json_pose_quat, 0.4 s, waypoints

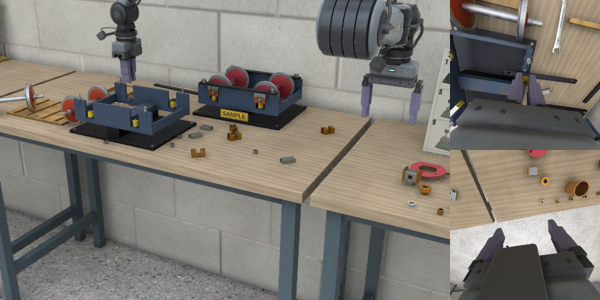R 160 -247 210, 0 0 -100, 0 -100 0, 94. L 363 632 130, 0 0 -100, 100 0 0, 14. Base. Camera -1078 -502 638, 81 44 -39, 48 -88 0
{"right": {"position": [0.160, -0.247, 0.210], "rotation": [0.000, -1.000, 0.002, -0.001], "gripper": 0.094}, "left": {"position": [0.363, 0.632, 0.130], "rotation": [0.002, -0.708, -0.706, 0.000], "gripper": 0.014}, "base": [0.000, 0.000, 0.000]}

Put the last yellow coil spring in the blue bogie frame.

{"right": {"position": [0.160, -0.247, 0.211]}, "left": {"position": [0.363, 0.632, 0.114], "gripper": 0.011}}
